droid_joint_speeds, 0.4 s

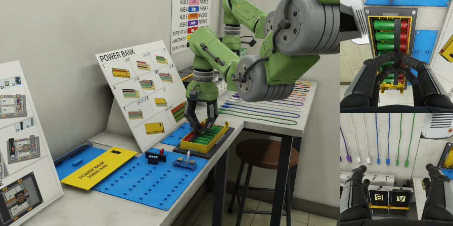R joints 52 -24 84 46 130 135 -12, 327 -514 144, 0 0 -100, 0 100 0, 126, tips 18 -74 147, 18 74 147, -18 74 147, -18 -75 146. L joints -53 5 29 68 135 128 1, 348 -164 43, 0 -1 -100, 99 -12 0, 0, tips 18 6 147, 18 -8 147, -18 -8 147, -18 8 147. Torso joints 767. Base. Camera 127 829 420, 29 -90 -31, -95 -32 3

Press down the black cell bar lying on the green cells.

[0.00, 0.00, 0.00, 0.00, 0.00, 0.00, 0.00, 0.00, 0.000, 0.000, 0.000, 0.000, 0.000, 0.000, 0.000, 0.000, 0.000, 0.000, 0.000, 0.000, -0.01, 0.01, 0.05, -0.01, -0.06, 0.09, -0.02, 1.00, 0.000, -0.019, -0.012, 0.000, 0.030, -0.016, 0.000, 0.034, -0.017, 0.000, -0.030, -0.014, 0.000, 0.000, 0.000, 0.000]
